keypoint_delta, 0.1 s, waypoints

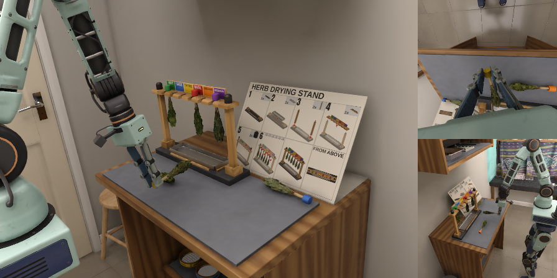R -198 428 834, 25 97 -1, -79 22 58, 20. Base. Camera 529, -4 36 93, 100 10 0

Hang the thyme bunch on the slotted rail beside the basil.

R467462558561459482565480446 B500500500
